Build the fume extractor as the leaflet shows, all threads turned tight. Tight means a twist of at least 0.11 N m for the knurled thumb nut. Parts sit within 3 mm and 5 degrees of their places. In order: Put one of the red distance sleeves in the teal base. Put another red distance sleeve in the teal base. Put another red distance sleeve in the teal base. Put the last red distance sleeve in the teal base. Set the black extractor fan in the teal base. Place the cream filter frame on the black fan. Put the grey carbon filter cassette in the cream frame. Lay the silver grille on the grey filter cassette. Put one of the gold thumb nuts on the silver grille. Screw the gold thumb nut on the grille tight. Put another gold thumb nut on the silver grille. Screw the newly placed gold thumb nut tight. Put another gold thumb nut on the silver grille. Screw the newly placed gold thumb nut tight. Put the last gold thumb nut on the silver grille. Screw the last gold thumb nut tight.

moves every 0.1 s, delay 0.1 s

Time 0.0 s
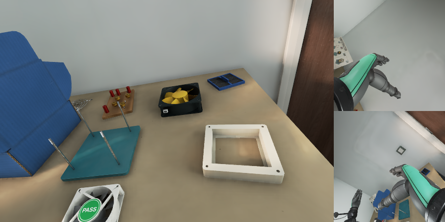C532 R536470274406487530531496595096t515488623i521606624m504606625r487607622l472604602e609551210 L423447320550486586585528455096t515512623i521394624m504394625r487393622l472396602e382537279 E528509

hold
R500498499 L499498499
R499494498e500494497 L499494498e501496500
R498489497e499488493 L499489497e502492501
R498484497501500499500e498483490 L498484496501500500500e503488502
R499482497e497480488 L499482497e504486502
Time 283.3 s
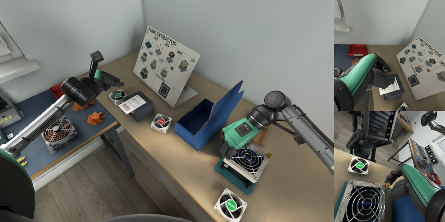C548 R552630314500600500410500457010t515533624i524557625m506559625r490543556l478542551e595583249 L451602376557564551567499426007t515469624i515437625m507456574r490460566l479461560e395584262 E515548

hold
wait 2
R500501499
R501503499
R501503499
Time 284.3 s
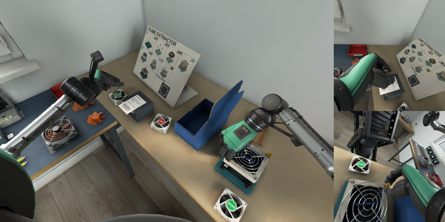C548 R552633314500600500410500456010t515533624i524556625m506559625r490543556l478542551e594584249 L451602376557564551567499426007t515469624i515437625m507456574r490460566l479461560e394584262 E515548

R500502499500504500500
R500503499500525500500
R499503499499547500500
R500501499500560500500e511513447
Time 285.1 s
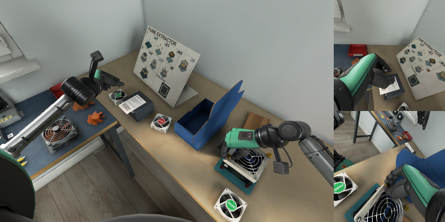C548 R551633313500600499414501551008t514534624i524556625m506559625r490544555l478542551e599589225 L451601376557564551567499426007t515469624i515437625m507456575r490460566l479461560e394584262 E515548

R499500500501563501500e461526468
R499500501501563500500
R499500501500564500500
R499500501500564499500
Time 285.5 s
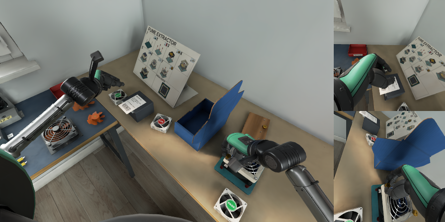C548 R551633314498600500485500599009t514533624i524556625m506559625r490544555l478542551e585598212 L451602376557564551567499426007t515469624i515437625m507456575r490460566l479461560e394584262 E515548

R499500501499564499500e444516517
R500500501499564499500e471506535
R501500501500560499500e477502541
R501499501500539499500
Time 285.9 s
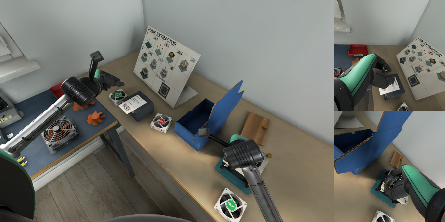C548 R551634314498600500568502573009t514533624i524556625m506560625r490544555l478542551e564605218 L451602376557564551567499426007t515469624i515437625m507456575r490460566l479461560e395584262 E515548

Rt504512497i498496499
R500500500
hold
hold
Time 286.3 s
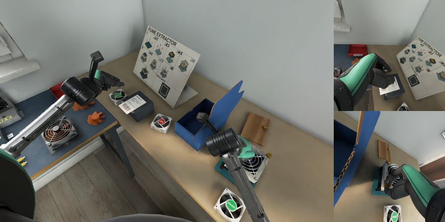C548 R551634314499600500589501546010t515533624i524556625m506559625r490544555l478542551e559606224 L451602376557564551567499426007t515469624i515437625m507456575r490460566l479461560e395584262 E515548

R500500500500501500500
Rt501506499i500497499m500497499
Rt499500500i500499500m500499500
Rt500499500i500501500m500501500
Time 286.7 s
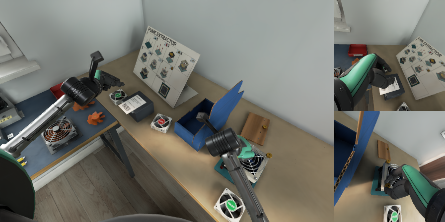C548 R551634314499600500589501546011t515532625i524557626m506560626r490544555l478542551e558606224 L451602376557564551567499426007t515469624i515437625m507456575r490460566l479461560e394584262 E515548

Rt500499500i499502500m500502500
Rt501498500i500503500m500502500
Rt501497500i500503500m500503500
Rt500499500i500505500r500499502l500499502
hold
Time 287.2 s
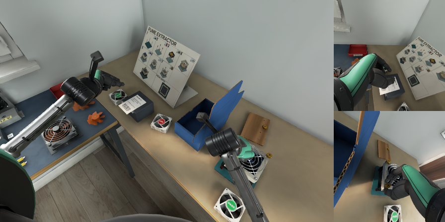C548 R551634314499600500589501546017t516529625i524560626m506562625r490544556l478542551e558606224 L451602376557564551567499426007t515469624i515437625m507456575r490460566l479461560e395584262 E515548

Rm500502500r500499502
hold
hold
hold
R500498500
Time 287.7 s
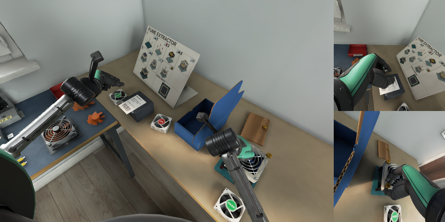C548 R551634314499600500589501546019t515530625i524563626m506564625r490542558l478541553e558606224 L451602376557564551567499426007t515469624i515437625m507456575r490460566l479461560e394584262 E515548

R500494500r500500501l501500501
R500491500r500499502l501499502
R500490500r500499505l501499504
R500492500r500499505l500499504
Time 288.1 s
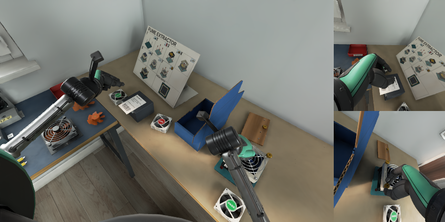C548 R551632314499600500589501546019t515530625i524563626m506564625r490542559l479541554e558606225 L451602376557564551567499426007t515469624i515437625m507456575r490460566l479461560e394584262 E515548

Rr500499505l500499504
hold
hold
Rl500500501
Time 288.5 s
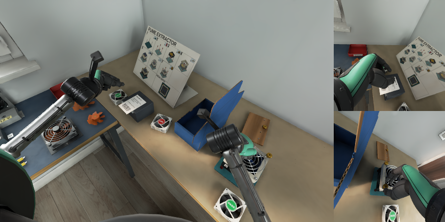C548 R551630314499600500589501546019t515530625i524563626m506564625r491540565l479539559e558606225 L451602376557564551567499426007t515469624i515437625m507456575r490460566l479461560e394584262 E515548

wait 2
R500499500t500506500i500494500m500495500
R499498499500495499500
R500498499500475499500t500505500i500494500m500495500
R501500498500453500500t500501500i500498500m500499500e549493475
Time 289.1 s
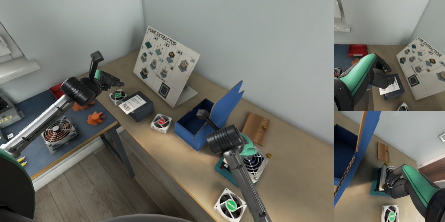C548 R551629314499600500586500551010t515534625i524558626m506560625r491540565l479539559e559606225 L451602376557564551567499426007t515469624i515437625m507456575r490460566l479461560e395584262 E515548

R502500498500440500500t501510497i499494498m500495498r499500499l500500499
R501500498500437500500t500502500i500499500m500498500r499500501l501500500
R501499499500436501500t500506498i500497499m500497499r499500500
R500499500500436501500t501512495i499494497m499494497r500500498l500500498
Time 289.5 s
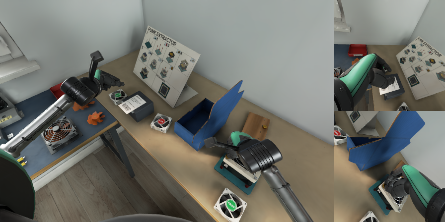C548 R551630314500600499521501598001t516540624i523555625m506556625r490540566l479539559e580601216 L451601376557564551567499426007t515469624i515437625m507456575r490460566l479461560e394584262 E515548

R501498500500437501500t499498501i500502500m500500501r500500501l500500501
R502498500500438501500r500500501l500500501
R503499501500439502500
R502499502500439502500t500497501
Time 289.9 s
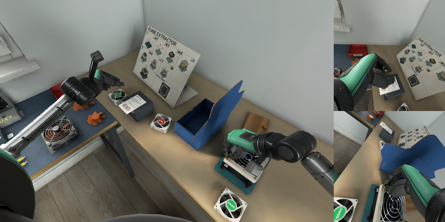C548 R551629313501600499437501578002t515539624i523556625m506556625r490540566l479539560e602586219 L451601376557564551567499426007t515469624i515437625m507456575r490460566l479461560e394584262 E515548

R501499502500438502500e497494542
R500499502500437502500
R499503501500437501500
R499507501500442501500
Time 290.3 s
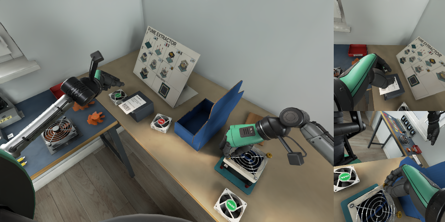C548 R552630314500600500400500502004t515537625i523556625m506556625r490540566l479539560e603582235 L451602376557564551567499426007t515469624i515437625m507456575r490460566l479461560e394584262 E515548

R500508500500481501500
R500507500500527500500
R502506498499556499500
R502505498499560500500m500504502
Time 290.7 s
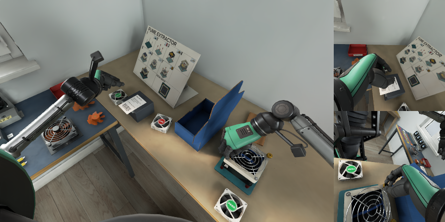C548 R552631314499600501400499495003t515537625i523556625m506554623r490540566l479539560e601582242 L451602376557564551567499426007t515469624i515437625m507456575r490460566l479461560e395584262 E515548

R502505498499541501500
R501505498500518501500m500504503
R500505499
R500505499499501499500t501500499i501500501
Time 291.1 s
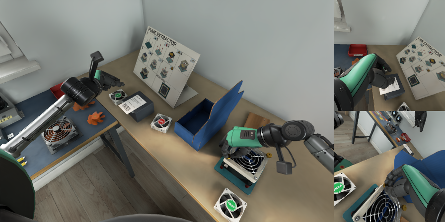C548 R551631314498600501409498542003t514537625i523556625m506555624r490540566l479539560e605582229 L451602376557564551567499426007t515469624i515437625m507456575r490460566l479461560e395584262 E515548

hold
Rt502501500m501505504
R501505499499503500500
R501506498499521500500m501506504
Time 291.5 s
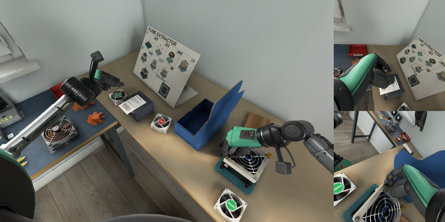C548 R551631314499600501409499542003t515537624i524556626m506554624r490540566l479539560e605582228 L451602376557564551567499426007t515469624i515437625m507456575r490460566l479461560e395584262 E515548

R500506498499543500500i499500500
R500506497499557500500m500507504e489514467
R499506497499560500500i499500499m500507504e474526471
R498506498499561501500m500508504e458536478
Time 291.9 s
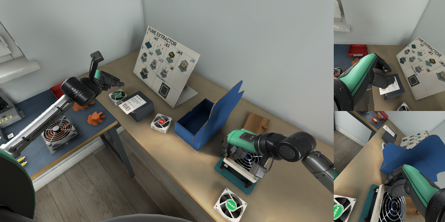C548 R551631314500600501449499586003t516538624i524556626m506555625r490540566l479539560e604584220 L451602376557564551567499426007t515469624i515437625m507456575r490460566l479461560e395584262 E515548

R498506499499563501500e445540487
R498506499499564501500t500499499e435538498
R499506500499564500500m501508504e430532510
R499505500499564500500t499499500e430524521
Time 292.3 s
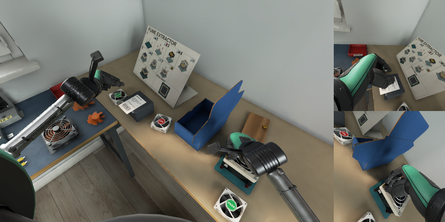C548 R551631314499600501533499594003t516538624i523556625m506556625r490540566l479539560e584599215 L451601376557564551567499426007t515469624i515437625m507456575r490460566l479461560e395584262 E515548

R499503500499563501500e434515529
R499499499499529501500m501507504
R500495499499481500500
R502495499499448499500
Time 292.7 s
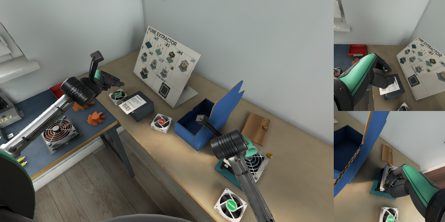C548 R551630314499600500579501561006t515537624i523556625m507560627r490540566l479539560e562606222 L451602376557564551567499426007t515469624i515437625m507456575r490460566l479461560e395584262 E515548

R502496498500438500500m500499500e565480478
R501498498500437501500m499495497e568471485
R501499499500437501500m499494497
R500499500500437501500
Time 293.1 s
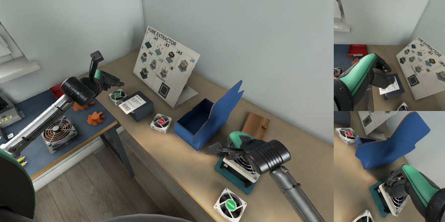C548 R551629313500600499505501600006t515537624i523556625m507559627r490540566l479539560e584599215 L451601376557564551567500426007t515469624i515437625m507456575r490460566l479461560e394584262 E515548

R501499501501437501500
R503499501500437502500e531471526
R503499501500437502500
R501498502500437502500
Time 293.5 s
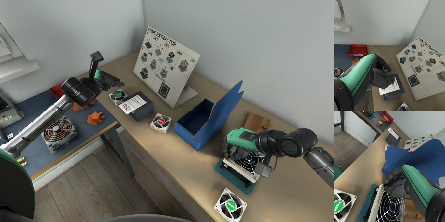C548 R551630313501600499426501567005t515537624i523556625m506557626r490540566l479539560e604585221 L451602376557564551567499426007t515469624i515437625m507456575r490460566l479461560e394584262 E515548

R500498502500437501500
R500502502500437501500
R500507501500438501500
R499508501499472501500
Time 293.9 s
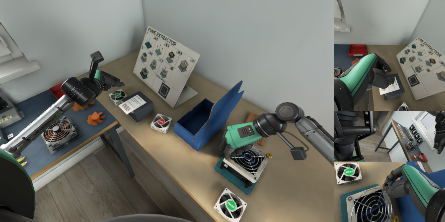C548 R552630314500600501401500485005t515537624i523556625m506557626r490540566l479539560e602582239 L451602376557564551567499426007t515469624i515437625m507456575r490460566l479461560e394584262 E515548

R499506500499519500500
R501506498500552500500
R502505497500562500500t500502499m500502501
R502505497499563500500t501508497i500498499m500499500r500500498l500500498e510505449
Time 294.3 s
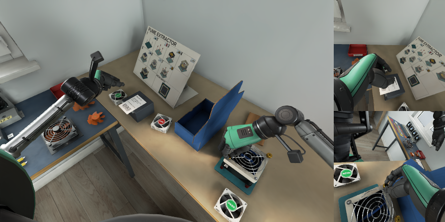C548 R551632314499600501401499513003t514537624i523556625m506554624r490540566l479539560e602582238 L451602376557564551567499426007t515469624i515437625m507456575r490460566l479461560e395584262 E515548

R500506498499562500500t502513496i499495498m500496499r500500497l501500497e503507455
R499505498499561500500t502517493i499492497m500493497e492513461
R499505498500560501500t503519492i498491497m499492497r500500497l501501497e478522468
R499505499500561501500t504516493i498493497m499496498r500500497
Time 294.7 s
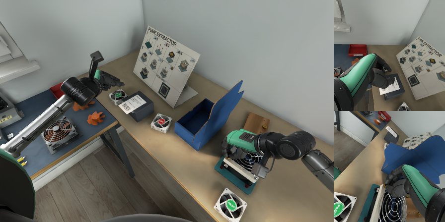C548 R551632313500600500445500584000t513542622i523555624m506551622r490540563l479539557e603585220 L451602376557564551567499426007t515469624i515437625m507456575r490460566l479461560e395584262 E515548

R499504500500563500500t504513495i499494498m500497499l500500498
R499504500499564500500t504510497i499495499m500499500r500501497l500500498
R499504501500564500500t503507498i499496499m501500500l500500498
R499504501499564500500t503505498i499498499m500501500r500501497l500501498
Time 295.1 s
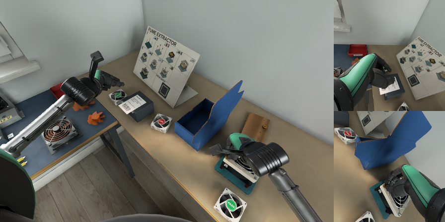C548 R551632314499600500529500596000t513542623i523554625m506551623r490541559l479540554e585599214 L451602376557564551567499426007t515469624i515437625m507456575r490460566l479461560e395584262 E515548

R499502501499564500500t503502499i500500499m500502501l500501498e444515533
R499498500499538499500t502500500m500503502r500501499
R500493500500491499500t502502500i500499500m500501501
R502492499500454500500t501506498i499497499m500498499r500501500
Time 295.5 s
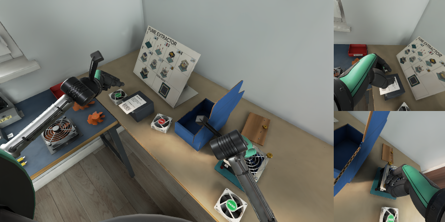C548 R551631314499600500580501559000t515542623i523555624m506553624r490541557l478541552e564605223 L451602376557564551567499426007t515469624i515437625m507456575r490460566l479461560e395584261 E515548

R502494498500439500500t500495502i500502501m500503501r500499505l500499505
R501497497500436500500
R501499499501436501500
R501499501501438501500r500500502
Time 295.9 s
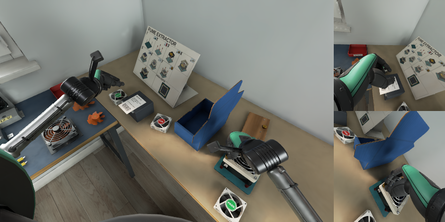C548 R551629313500600499509501600002t515539624i523556625m506556625r490541562l478540556e584599216 L451601376557564551567500426007t515469624i515437625m507456575r490460566l479461560e394584262 E515548

R501499501500439501500r500500502l501500502
R502498501500440501500r500500502
R503498501500441502500r500500502e518479530
R502498501500440502500r500500502l500500501
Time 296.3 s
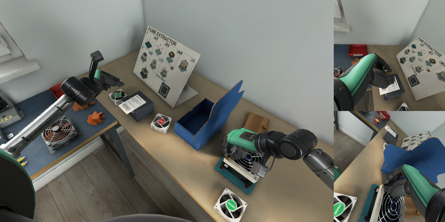C548 R551630313501600499431501572004t515537625i523556625m506556625r490541564l479540558e604584220 L451601376557564551567499426007t515469624i515437625m507456575r490460566l479461560e394584262 E515548

R500498502500438502500
R500500502500437501500l500499501
R499505502500437501500
R499508502500455501500
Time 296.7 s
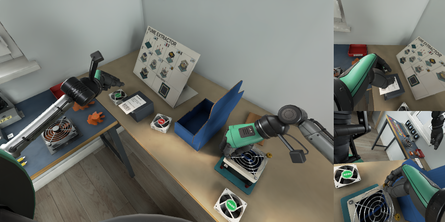C548 R552630313500600501400500493004t515537625i523556625m506556625r490541566l478539559e603581237 L451602376557564551567499426007t515469624i515437625m507456575r490460566l479461560e394584262 E515548

R499507501499500501500
R500506498499541500500
R501506497500560499500m500502502
R501505497500563500500i501501501
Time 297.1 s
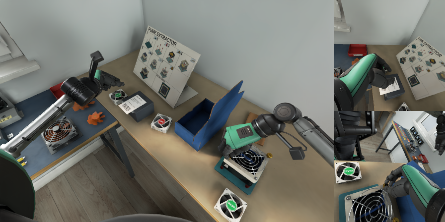C548 R551632314499600501400499504003t515537625i523556625m506555623r490541566l478539560e602582240 L451602376557564551567499426007t515469624i515437625m507456575r490460566l479461560e395584262 E515548

R501505498499562500500m501503503e507504452
R500506498499561501500e497510459
R499506498499561501500m501503503e484519466
R498506497499561501500e469529473
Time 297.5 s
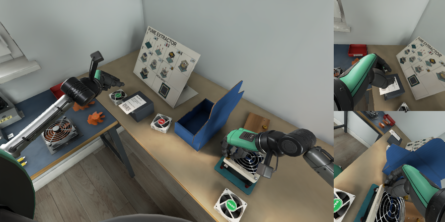C548 R551632314500600501438499579004t515537625i524556626m506555624r490541566l478539560e605583222 L451602376557564551567499426007t515469624i515437625m507456575r490460566l479461560e395584262 E515548

R498506498499562500500
R498506498499563500500m501504504
R498506499499564500500t501501499m501505504
R498506499499565501500
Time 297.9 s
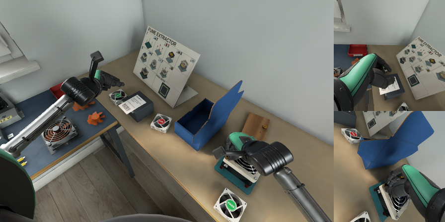C548 R551631314500600501520500598004t515537625i524556626m507554624r490541566l478539560e588597215 L451602376557564551567499426007t515469624i515437625m507456575r490460566l479461560e394584262 E515548

R497506499499565501500m500506504e436520524
R497506499499558500500e447511530
R497506500499536500500t500500501m500506504e468504521
R497506499499515500500m500506504
